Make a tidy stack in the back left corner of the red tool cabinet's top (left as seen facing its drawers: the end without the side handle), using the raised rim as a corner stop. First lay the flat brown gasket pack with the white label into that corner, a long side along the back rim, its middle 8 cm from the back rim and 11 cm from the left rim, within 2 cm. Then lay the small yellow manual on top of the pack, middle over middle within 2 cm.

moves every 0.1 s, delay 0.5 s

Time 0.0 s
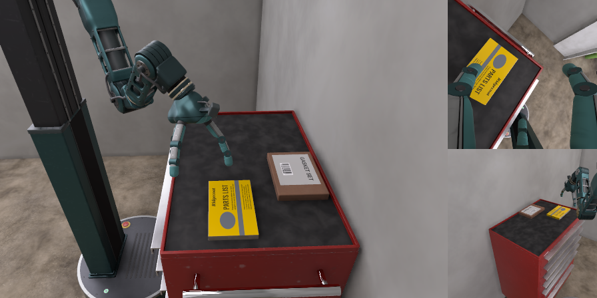C534 R482605391503590456401496484148t500416653i573542653m427542653e431592456

hold
R503499501501499499500t500506500i495497500m505497500
R509499502502496497500t500512500i490494500m510494500
R517498504503493494500t500511500i490494500m510494500
R524497506504491491500t500509500i491495500m509495500
R529496507506490489500t500506500i491495500m509495500
R532495507507490488500t500505500i497498500m503498500
R533495507508490487500t500505500i497498500m503498500
R534496508509491486500t500498500i496498500m504498500
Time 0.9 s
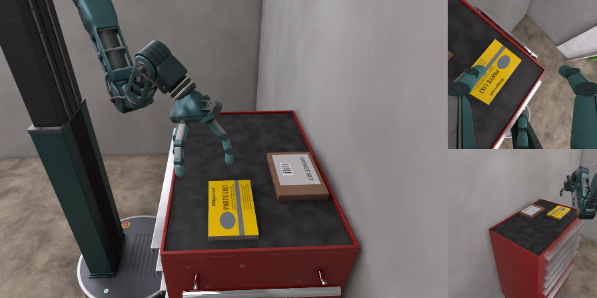C534 R486605392510590458402501479130t500427653i564537653m436537653e432592455

R534496508509492486500t500506501i484491500m516491500
R535496508510494486500t500501500i499499500m501499500
R535496508511495486500t500506500i496497500m504497500
R536496508511497486500t500500499i507504499m493504499
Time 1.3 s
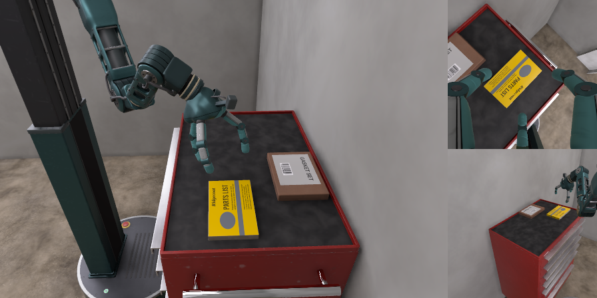C534 R498603395528591469407518467116t500433653i557533653m443533653e433590453

R536496508512498486500
R536496508513499487500
R535496509513501488500
R535496509513503488500
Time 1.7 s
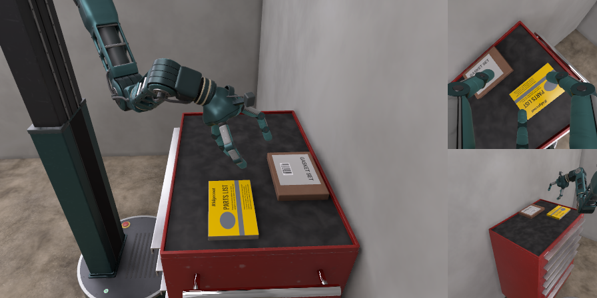C534 R514601399550586486417542462102t500436653i550529653m450529653e436587449

R536496509514504489500
R536496509515504490500
R534497508514505491500
R531497507513506493500
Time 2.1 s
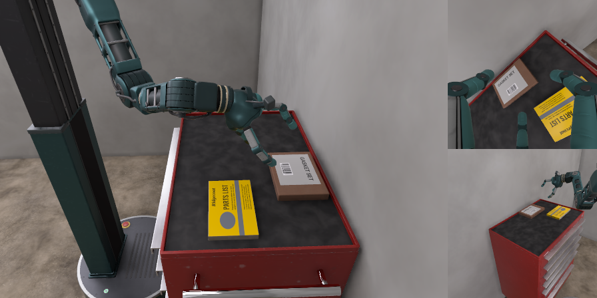C534 R530599403566575503429564471109t500437653i554531652m446531652e440583447

R526496507511505495500
R518497505508504497500
R510498503504503498500
hold
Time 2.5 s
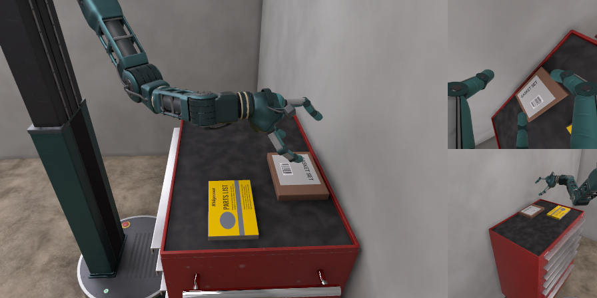C534 R548597407578560514440580493110t500437653i555532652m445532652e448578446

hold
hold
R500502500
R500508500e500507500
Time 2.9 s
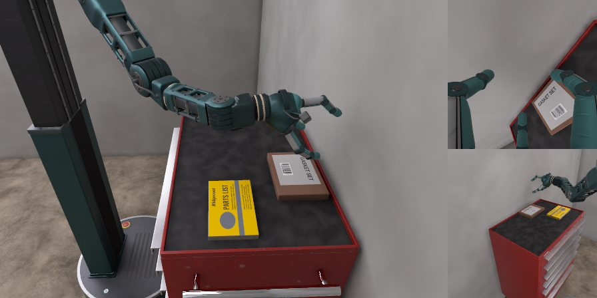C534 R557595409582555517444582507110t500437653i555532652m445532652e452575446

R500515501e500516500
R500521500e500520500
R500525500e501519499
R500523500e501518499
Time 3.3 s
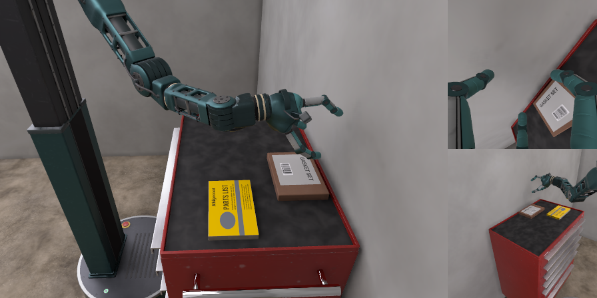C534 R557595409583554516444583507110t500437653i555532652m445532652e452575447

R500519500e500519500
R500517500e500519500
R500519500e500519500
R500519500e500519500
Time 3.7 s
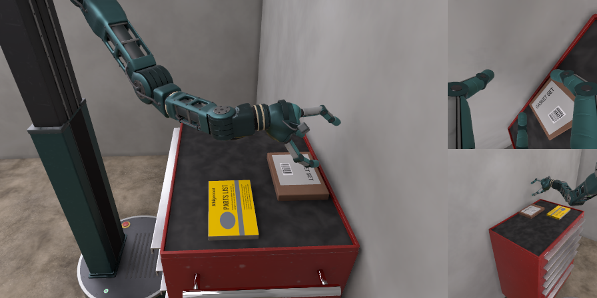C534 R557603409583554516444583507110t500437653i555532652m445532652e452580447

R500518500e500519500
R500519500e500519500
R500519500e500519500
R500518500e500519500
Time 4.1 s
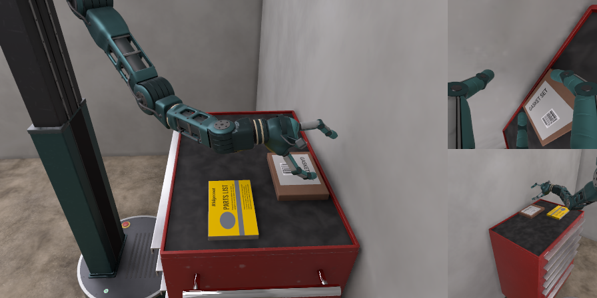C534 R557612409583554516444583507110t500437653i555532652m445532652e452588447

R500516500e500520500
R500512500e500519500
Re500511500
hold
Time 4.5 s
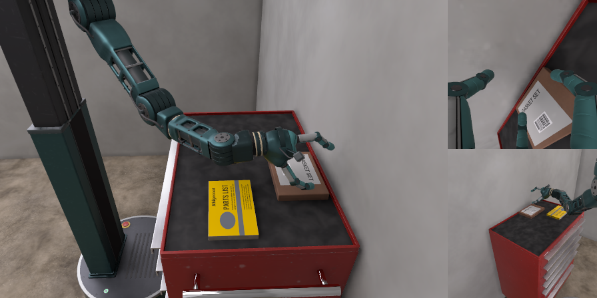C534 R557622409583554516444583507110t500437653i555532652m445532652e452599447

hold
hold
R500501501
R500502501
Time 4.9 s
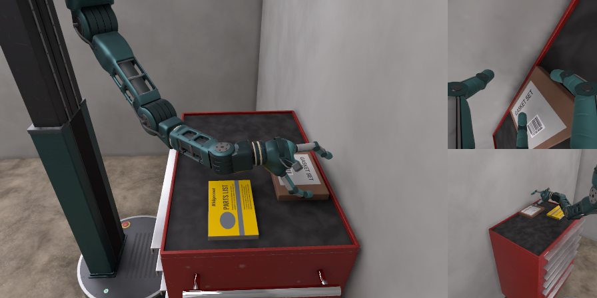C534 R557627409582554516444583507110t500437653i555532652m445532652e452605447

R500509500
R499516501
R499516503500501500500
R499514507
R499508512
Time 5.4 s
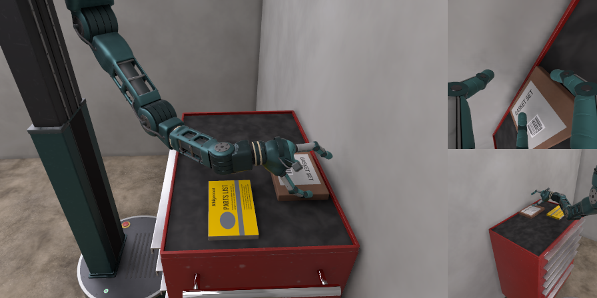C534 R557627409583554516444583507110t500437653i555532652m445532652e452606447

R500503516
R500502521500500501500
R500502526500500502500
R501502532500499503500m497502501
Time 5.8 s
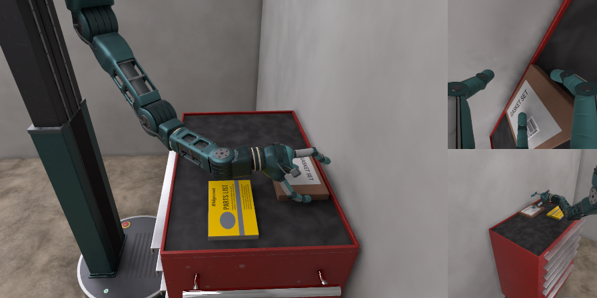C534 R557632410583554516444583508110t500437653i555532652m445532652e452606447

R501502538499499504500
R501502542499499504500i499500501m496502500
R501502544500499504500m495503500
R501503544500500504500
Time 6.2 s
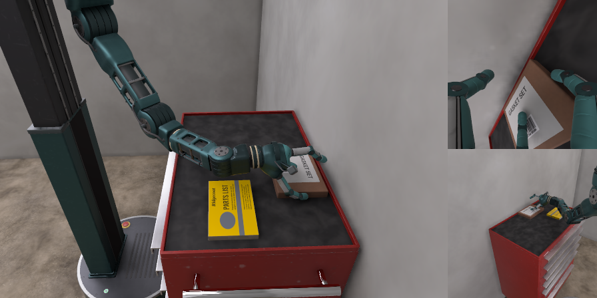C534 R556634416582554516444583508109t500437653i555532652m447530652e450611452

R502502544499500504500
R501502544499499504500i499499500m494503499
R501503544499499503500
R501503544500499503500
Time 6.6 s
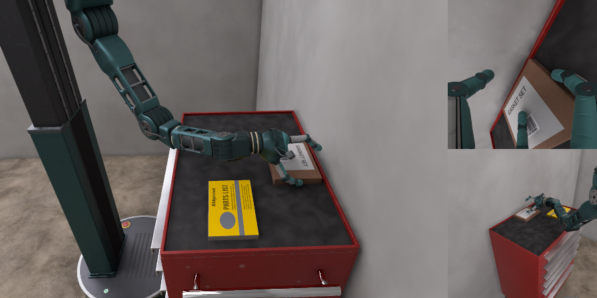C534 R557634434579559516439579507109t500437653i556532652m448530653e446620464

R500503544m494503499
R500502544
R500502543499500501500
R500502539499500500500
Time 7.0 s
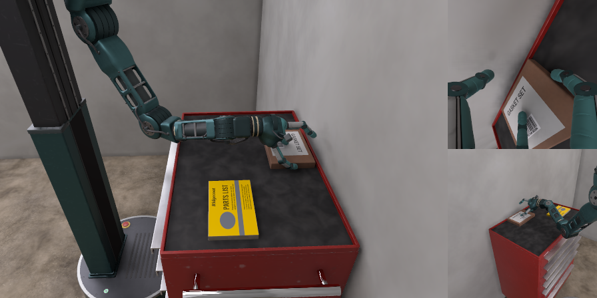C534 R557634450576563516435576506109t500437653i555532653m447531653e445623471

R500502533
R499502525500500499500
R500502519500500499500
R500502515500500499500m496502500
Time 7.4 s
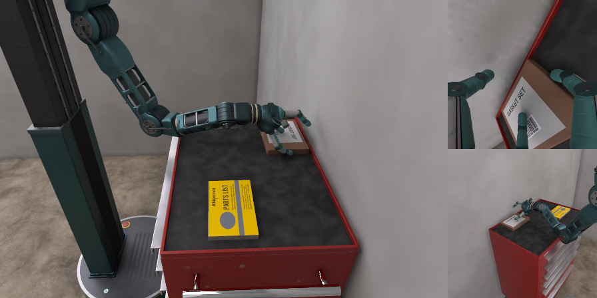C534 R557634468574565517433574506110t500437653i555532653m445532652e442626479

R500502511500500499500
R500502506
Rm497502500
hold
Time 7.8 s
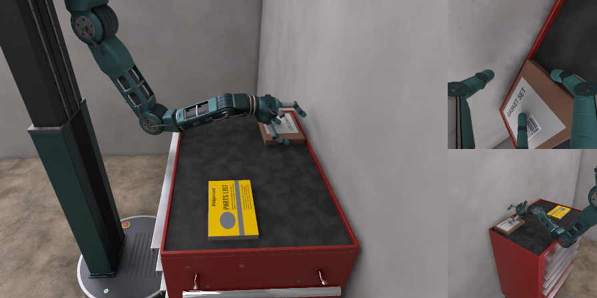C534 R557634482574565517434575506110t500437653i555532653m444532652e440628485

R500502501499500500500i500500499
R500501501m498501501
R499494499
R497485495t500497500i503502500m495503500
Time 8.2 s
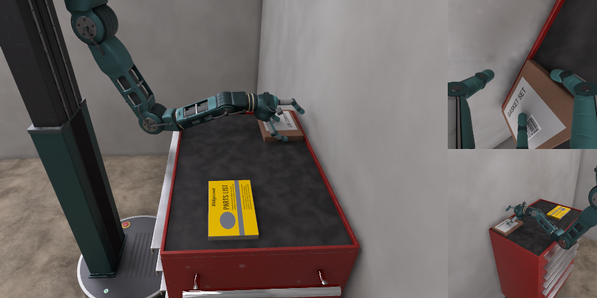C534 R557634486575564517435576506111t500437653i555532653m444532652e439629487

R491478483499500501500t500491500i508504501m494504500
R484476472500500503500t500489500i512507500m491505499
R478481463499500505500t500482500i514508500m488507500
R475488458498500507500t500489501i511506500m490506500
R474494456498500508500t500494500
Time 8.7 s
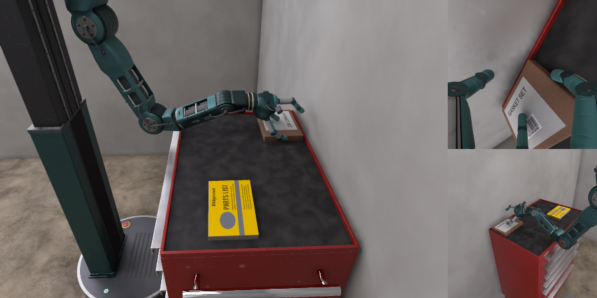C534 R556632486575564517435576506112t500437653i555532652m442533653e439629487

R474497456498500509500t500497499
R474499456498500511500t500498499
R475500456498500513500
R475502456497500515500
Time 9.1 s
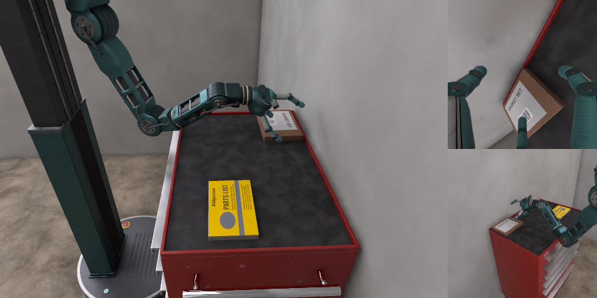C534 R549623473572568516431572505144t500420653i569540652m430540653e439628483

R475504457496500516500
R476505458496500517500
R477506459496500518500
R477507459496500518500
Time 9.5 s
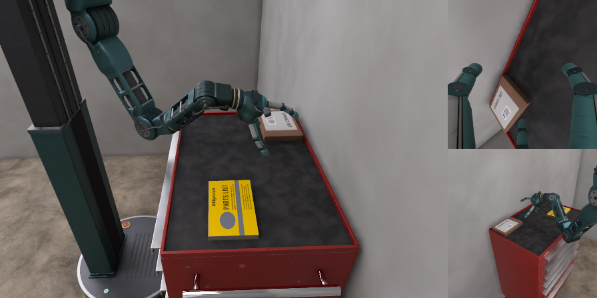C534 R537622454561578514421561503148t500416652i573542653m427542653e440626474

R477508459496500518500
R476509459496500517500
R475509458496500516500
R475510457496500515500
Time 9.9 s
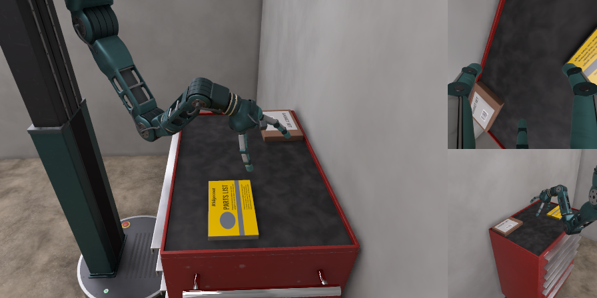C534 R525625435540591510409540500148t500416652i573542653m427542653e444621463

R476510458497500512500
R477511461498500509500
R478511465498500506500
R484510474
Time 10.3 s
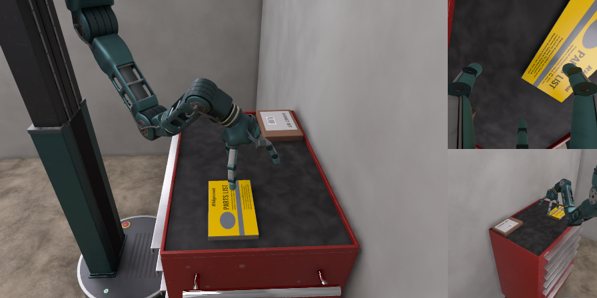C534 R514629416515599504401515498148t500416652i573542653m427542653e448613452

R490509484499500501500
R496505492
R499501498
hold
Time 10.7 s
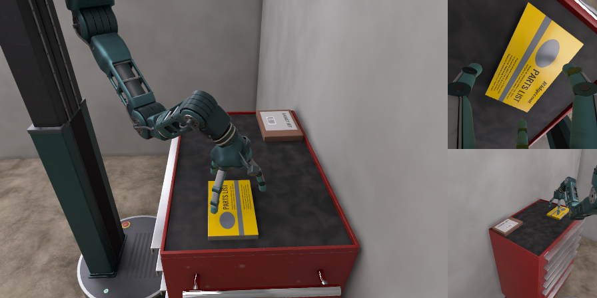C534 R503634398498600501400498497148t500416652i573542653m427542653e448606443

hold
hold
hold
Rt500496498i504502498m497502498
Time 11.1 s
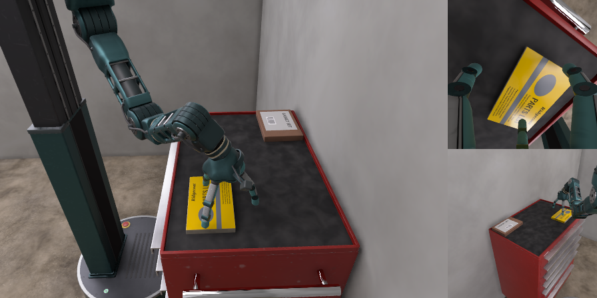C534 R499637392497600500400497497148t500416652i573542653m427542653e446604439

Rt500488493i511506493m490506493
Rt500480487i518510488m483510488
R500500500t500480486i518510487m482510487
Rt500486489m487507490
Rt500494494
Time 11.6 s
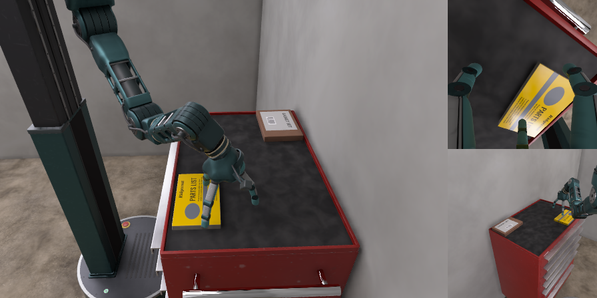C534 R499637392497600500400497497148t500415652i573542653m427542653e446605440

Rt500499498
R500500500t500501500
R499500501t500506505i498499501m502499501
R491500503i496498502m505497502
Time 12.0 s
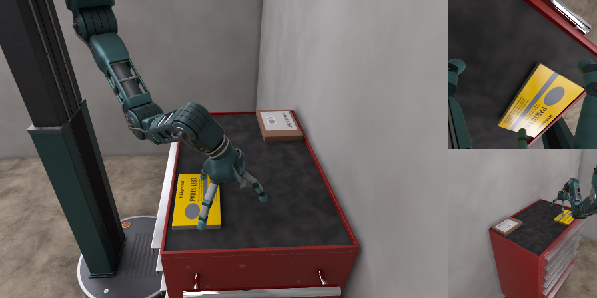C534 R499637392497600500400497497148t500394638i590552641m410552641e446605440

R481500507t500505504i496498502m505497502
R469500512t500504503i496498502m505497503
R461501516t500504503i496498503m504498503
R462504515t500503503i496498503
R469507512t500500499i498499501m501499501
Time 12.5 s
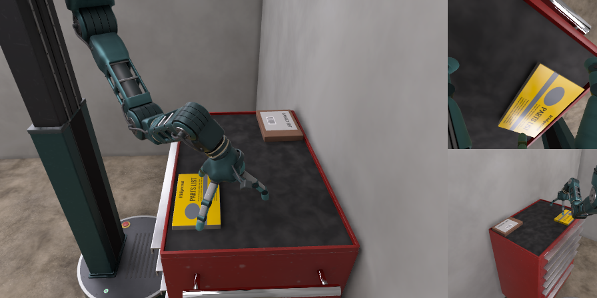C534 R498637392497600500400497497148t500393636i594554638m406554638e446605440

R482510507t500507504i489494506m510494506
R492512503t500501501i497498502m501499501
R499511501t500506503i491495505m508495504
R502509500t500498499i504502498m496502498
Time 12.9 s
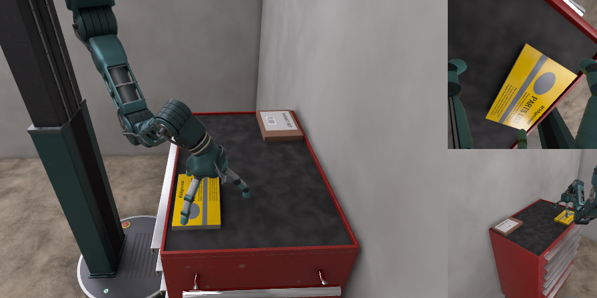C534 R486637397497600499400497497148t500399641i588551641m413550642e439613443

R505506500
R507504501t500497499i505503497m495503498
R509503501i503502498
R509502500m498501499
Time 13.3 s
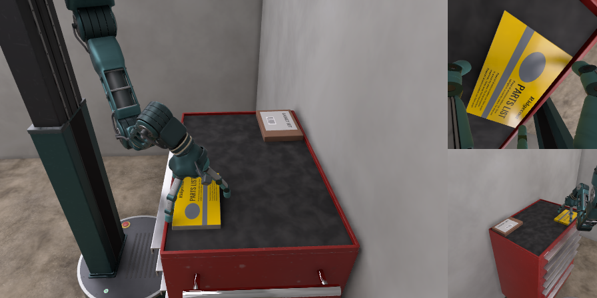C534 R477641401497600500400497497148t500404644i581547646m419547646e432618448

hold
R502500500
Rm501499500
Ri499500501
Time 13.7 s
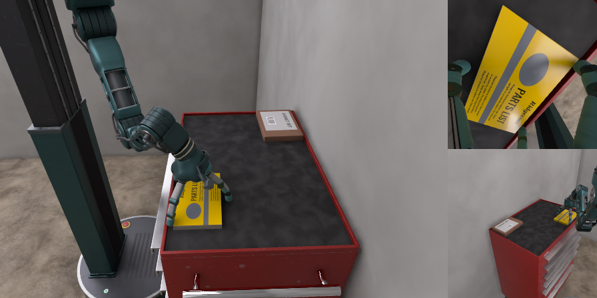C534 R479643401496600500400496497148t500402644i585549644m415549644e433619448

Rt500503502i498499502m504498503
R498500500t500508506i493496506m509495507
R497500500t500511507i489493508m510494508
Rt500511507i488493508m511494508
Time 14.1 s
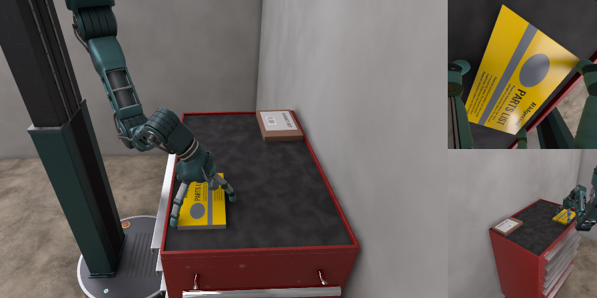C534 R481644401496600500400496497148t500402644i586550643m413550643e434618448

Rt500509504i488493505m511493505
Rt500498498i492496502m508495502
Rt500504501i491495504m510494504
Rt500513504i483490506m518489506
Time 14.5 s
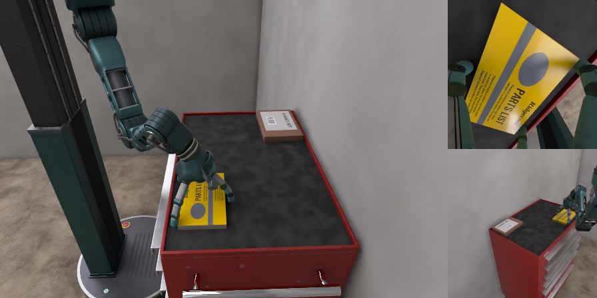C534 R480644401497600500400497497148t500407647i583548646m418547647e434618448

R500499500t500521506i478487506m523486506
R500495500t500520506i477487506m524486506
R501489501t500520506i481489504m522487505
R503480504i485491503m520488504
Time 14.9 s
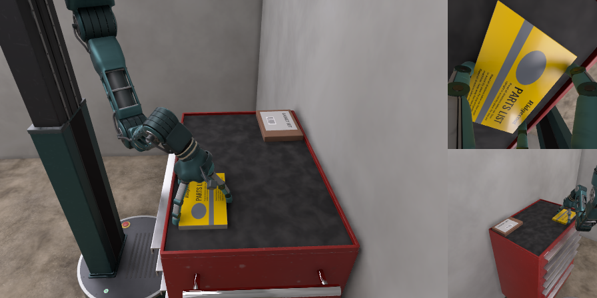C534 R480644401497600500400497497148t500408648i573542651m426543651e433618448

R505475507i488493502m517489503
R507478510i489492502m516489503
R507485509t500523508i489492503m515489504
R504493505i490492503m515488504
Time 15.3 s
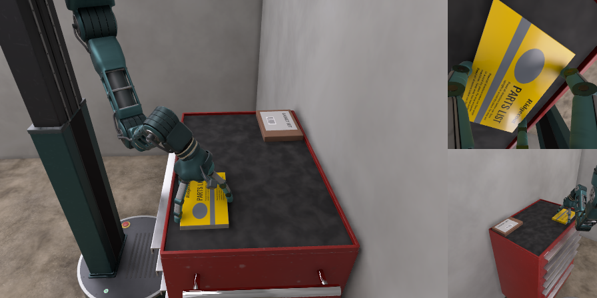C534 R480642401496600500400496497147t500406647i565537655m433539654e434618448

R501497502i490491503m514488504
Ri490491502m514487503
Rt500524508i490490502m514486503
R500499501i491490502m513486503
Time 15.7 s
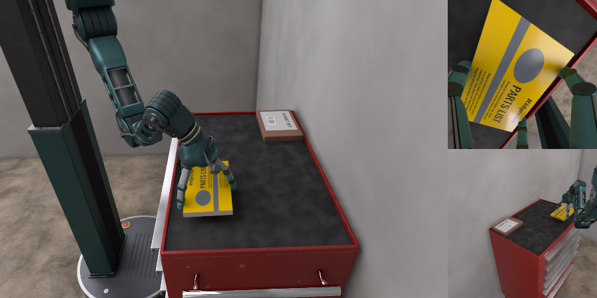C534 R483634404496600500400496497147t500406647i565537655m434538654e437616446

R504499507i491490502m513485503
R510499515i492489502m512485503
R516499525t499525508i492489502m512484503
R521498533t499525508i492488502m512484503
R526497540500499499500t499525508i493488502m511484503
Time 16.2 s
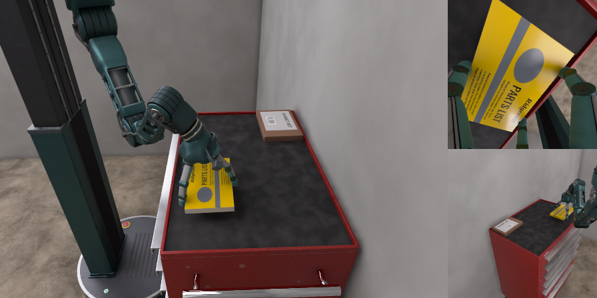C534 R483633405496600500400496497147t500406647i565537655m434538654e438615446

R529497544t499525508i493488502m511483503
R530498546501499500500t499526508i494488502m511483503
R531498546501498500500t499526508i494488502m510483503
R531498546500497500500t499526508i495488502m510483503
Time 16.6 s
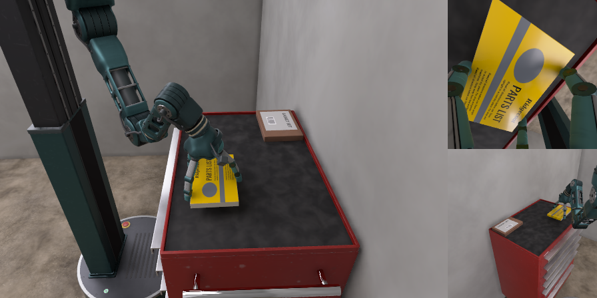C534 R487633411496600500400496497147t500406647i565537654m433538654e440616450

R531498546500497500500t499526508i495488502m510483503
R531498547500497499500t499526508i495488502m509483503
R530498546500497499500t499526508i496488502m509482503
R530499546500497500500i496488502m509482503
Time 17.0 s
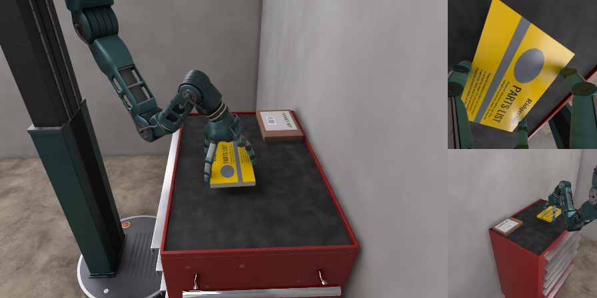C534 R500632429496600500400496496147t500406647i565537654m433538654e446618459

R530499546500497500500t499527509i497488502m508482503
R530499546501496500500i497488502m508482503
R530499546501496499500t499527508i497488501m508482502
R531499546500495499500t499527508i498488501m508482502
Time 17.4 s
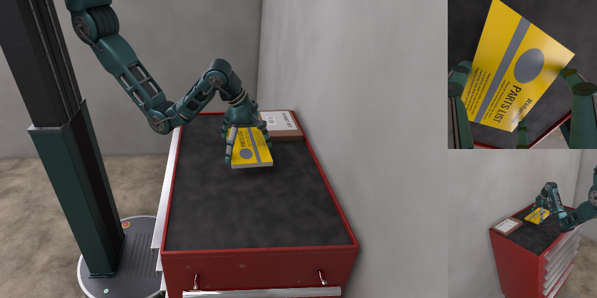C534 R514632450496600500400496492147t500406647i565538654m433539654e454617469

R530500545500495500500t499527508i498487501m508482503
R527501541500497500500t499527508i498487502m508483503
R523503536500498499500t499527508i498487502m508483503
R517505526t499527508i498487502m508483503
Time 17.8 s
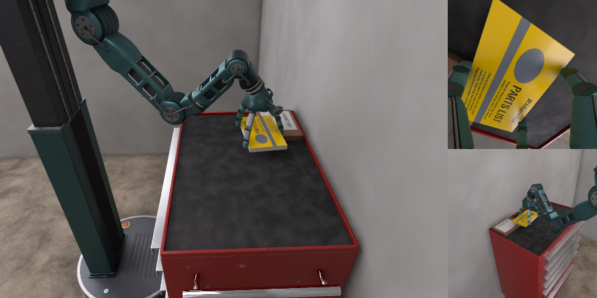C534 R527632470495600499401495487148t500406647i565538654m433539654e462613479

R510507516t499527508i498487501m508483503
R505508507t499527508i498487501m508483503
R502508503t499527508i498487501m508483503
R500505500t499527508i498487502m508483503
